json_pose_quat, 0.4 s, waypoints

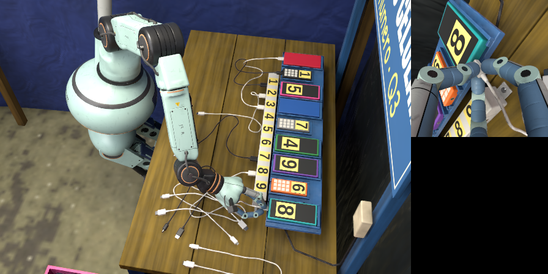R 325 -606 78, 80 -29 -52, -48 20 -85, 6, tips 0 -8 144, 11 5 145, -12 5 146. Base. Camera 80 -1226 1232, 8 61 -78, 99 -15 -1
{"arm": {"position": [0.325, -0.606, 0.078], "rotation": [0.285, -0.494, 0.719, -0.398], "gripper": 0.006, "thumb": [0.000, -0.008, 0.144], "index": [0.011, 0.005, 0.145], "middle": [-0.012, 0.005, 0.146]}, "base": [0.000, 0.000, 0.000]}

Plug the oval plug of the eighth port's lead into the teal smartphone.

{"arm": {"position": [0.331, -0.609, 0.079], "gripper": 0.017, "thumb": [0.000, 0.008, 0.134], "index": [-0.019, -0.008, 0.122], "middle": [0.019, -0.008, 0.122]}}
